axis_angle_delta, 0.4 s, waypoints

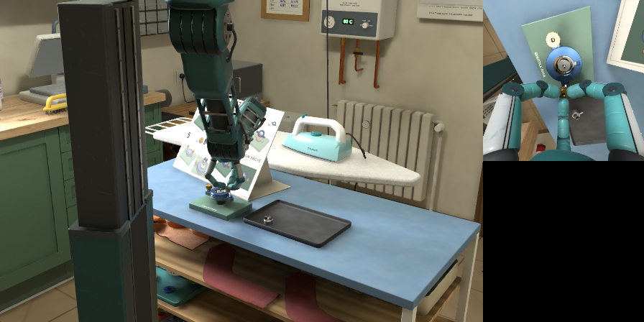R 63 434 79, 0 0 -100, 96 29 0, 13, tips 0 -14 136, 13 8 136, -13 7 137. Base. Camera 307 -1081 691, -13 94 -32, 99 14 1

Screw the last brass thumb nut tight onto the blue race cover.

position: 0.5 0.0 -0.1; rotation: -0.03 0.20 -0.98 0.1; gripper: 0.0; thumb: 0.0 0.4 -0.3; index: -0.6 -0.3 -0.4; middle: 0.6 -0.3 -0.4
base: 0.0 0.0 0.0
